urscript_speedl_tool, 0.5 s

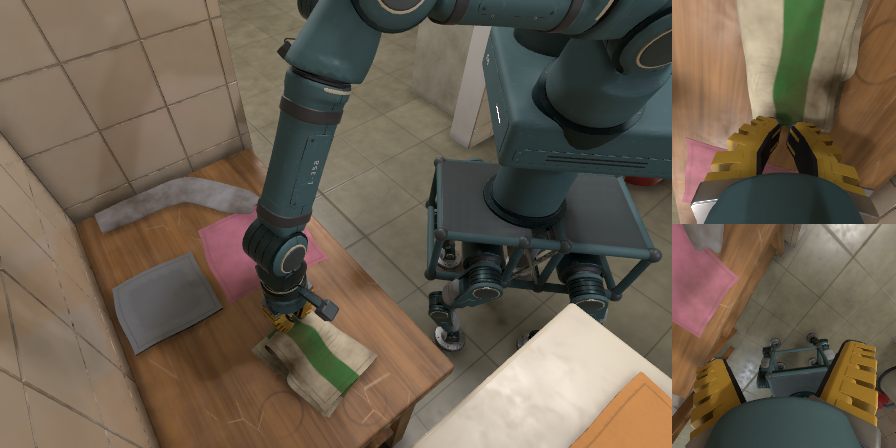R -33 474 758, 0 100 0, 16 0 99, 87. L -96 619 330, 0 100 -1, -72 -1 -70, 9. Camera 1231, -2 76 65, 100 3 0

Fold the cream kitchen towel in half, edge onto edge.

speedl(in_tool([0.000, 0.000, 0.000, 0.00, 0.00, 0.00]), a=5) # right
rq_move(1) # right
speedl(in_tool([0.041, 0.041, -0.024, 0.00, 0.00, 0.00]), a=5) # left
rq_move(230) # left
